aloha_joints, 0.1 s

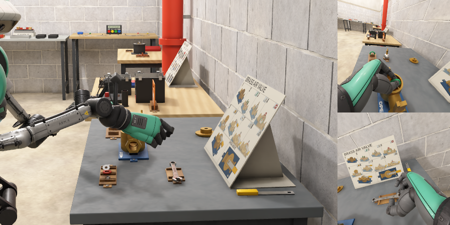R joints 2 69 9 120 61 -42 78, 545 -294 146, 40 69 -60, 86 -50 0, 22, tips 16 21 107, 17 72 107, 6 43 74, -10 40 66, -21 39 60. L joints 41 1 -52 103 -44 -113 122, 542 39 107, 77 -2 -64, -14 -98 -15, 0, tips 18 -38 124, 16 -54 126, 7 -45 63, -10 -43 56, -22 -41 51. Torso joints 229. Base. Camera 190 -1790 534, 25 95 -20, 97 -25 0
[0.715, 0.009, -0.912, 1.804, -0.759, -1.977, 2.126, 0.00, 0.018, -0.038, 0.124, 0.016, -0.054, 0.126, 0.007, -0.045, 0.063, -0.010, -0.043, 0.056, -0.022, -0.041, 0.051, 0.028, 1.196, 0.162, 2.092, 1.071, -0.729, 1.365, 0.23, 0.016, 0.021, 0.107, 0.017, 0.072, 0.107, 0.006, 0.043, 0.074, -0.010, 0.040, 0.066, -0.021, 0.039, 0.060, 0.229, 0.000, 0.000, 0.000]

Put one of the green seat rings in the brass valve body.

[0.698, 0.019, -0.916, 1.799, -0.758, -1.956, 2.137, 0.00, 0.020, -0.055, 0.117, 0.020, -0.037, 0.119, 0.007, -0.044, 0.063, -0.010, -0.044, 0.056, -0.021, -0.041, 0.051, 0.029, 1.196, 0.160, 2.091, 1.070, -0.729, 1.365, 0.23, 0.016, 0.021, 0.107, 0.017, 0.073, 0.107, 0.006, 0.043, 0.074, -0.010, 0.040, 0.066, -0.021, 0.039, 0.060, 0.229, 0.000, 0.000, 0.000]
